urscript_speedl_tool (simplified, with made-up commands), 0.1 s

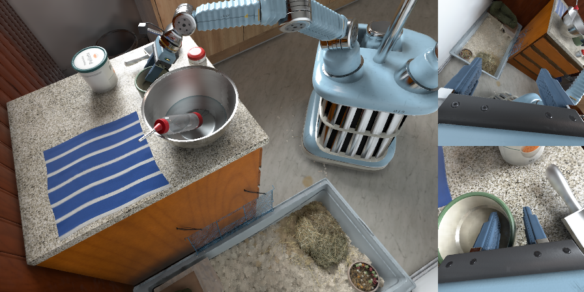R -297 637 686, -68 71 -16, -23 0 97, 40. L 765 445 480, -75 56 -36, -62 -39 68, 94. Camera 1402, -8 85 51, 100 10 0

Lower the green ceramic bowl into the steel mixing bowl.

right: speedl(in_tool([0.000, 0.001, 0.000, 0.05, 0.03, 0.05]), a=5)
right: rq_move(254)
left: speedl(in_tool([0.000, 0.000, 0.000, 0.00, 0.00, 0.00]), a=5)
left: rq_move(0)
